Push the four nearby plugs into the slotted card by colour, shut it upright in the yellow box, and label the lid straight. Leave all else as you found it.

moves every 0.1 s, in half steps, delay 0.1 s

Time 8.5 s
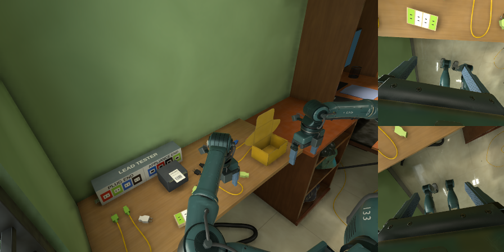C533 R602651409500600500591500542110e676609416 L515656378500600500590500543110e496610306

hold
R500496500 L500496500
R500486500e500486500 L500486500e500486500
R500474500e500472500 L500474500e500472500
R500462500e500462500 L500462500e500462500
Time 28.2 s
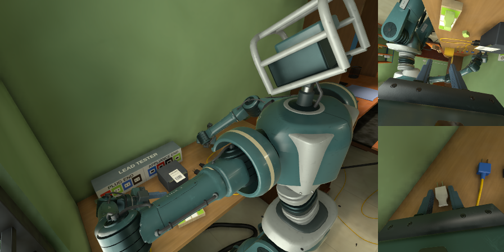C533 R515702513517569571597500477035e568622473 L466665379582542539459497591042e459600309

hold
hold
hold
R499478493496502500500
R498456484490504502500
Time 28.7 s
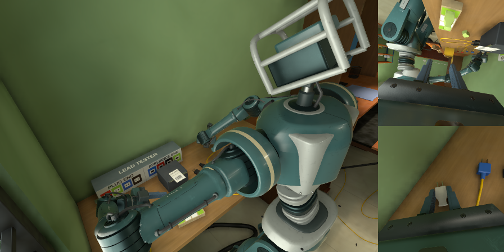C533 R515702513517569571597500477027e568622473 L466665379582542539459497591042e459600309

R495446472478506506500
R491452455467508510500
R488458442460512511500
R487468435458514512500
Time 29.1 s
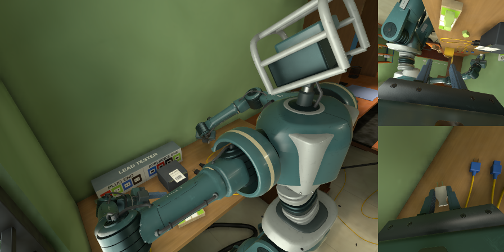C533 R513692507516579559596501473027e572614479 L466665379582542539459497591042e459600309

R484474427457514514500
R481478422461514516500
R480480415462518516500
R478484410465518515500
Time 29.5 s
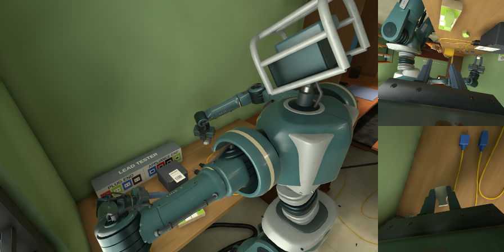C533 R510686491511595530593500463027e575610482 L466665379582542539459497591042e459600309

R478488405472520514500
R477488398477522512500
R475490396483522510500
R474494393488522508500
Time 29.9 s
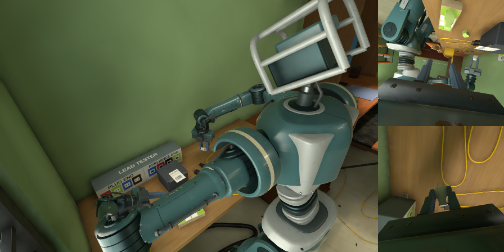C533 R505682470504600507586500449027e576612482 L466665379582542539459497591042e459600309

R474496389493522506500
R473498390497524503500
R474500389495524502500
R474502389493524506500
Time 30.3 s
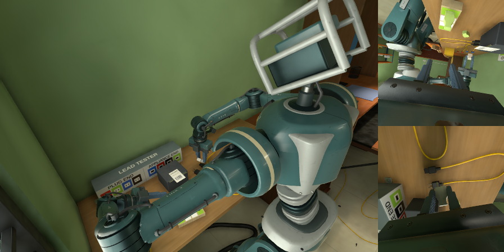C533 R500681447500600501576500435027e569615476 L466665379582542539459497591042e459600309

R473504390492524509500
R474504395490522513500
R473504401485520520500
R472504403481520524500
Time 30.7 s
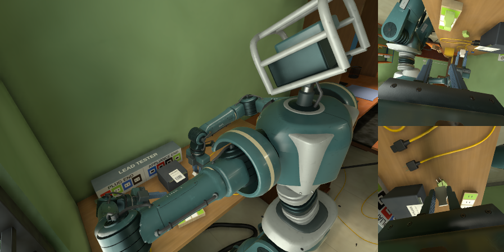C533 R495682423494600495564500423027e561618467 L466665379582542539459497591042e459600309

R474504410478518530500
R473502416479516534500
R475502426480516537500
R476502429477514538500
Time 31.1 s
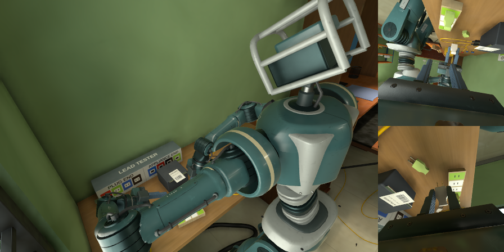C533 R489682403471594483552500415027e560625463 L466665378582542539459497591042e459600309

R479504438479512539500
R480510446482510536500
R481528459486506527500
R480544470490504518500
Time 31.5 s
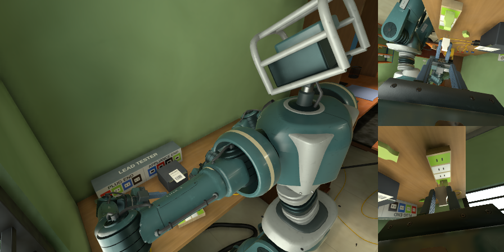C533 R484683389445579474543500410027e564636460 L466665379582542539459497591042e459600309

R485542485
R492532494
R496516498502500501500
R500506500
